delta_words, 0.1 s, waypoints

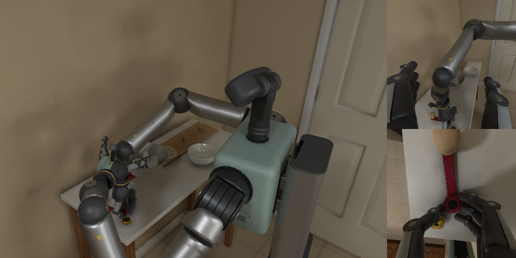R -248 992 1051, 0 100 0, 41 0 91, 28, tips 0 -20 144, 23 22 146, 0 25 147, -23 12 143. L -203 632 943, 18 7 98, 96 21 -19, 126, tips 0 76 145, 23 -74 147, 0 -74 147, -23 -74 147. Base. Camera 1010, 2 49 87, 100 -4 0

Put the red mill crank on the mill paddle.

R up 6 tipaway 0 close 14t500518493i500489497m500483495r500499500 L right 0 tipaway 0 B500500500
